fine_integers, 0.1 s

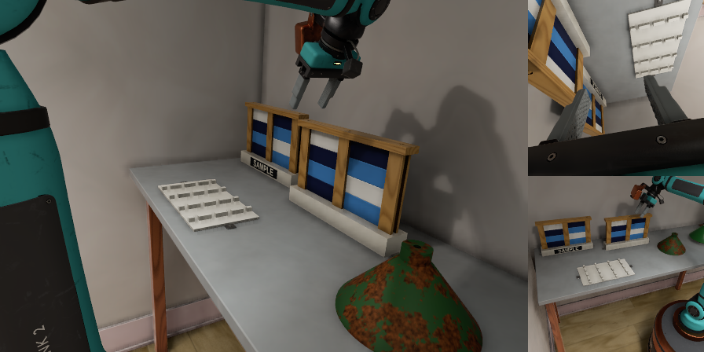R 592 57 303, 21 48 -85, -92 39 -1, 64. Base. Camera -67 -318 371, 77 57 -30, 60 -80 5
59227,5735,30286,-14626,22089,4055,6433,0,0,0

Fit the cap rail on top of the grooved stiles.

58912,5865,30336,-14639,22100,4104,6433,9,9,0
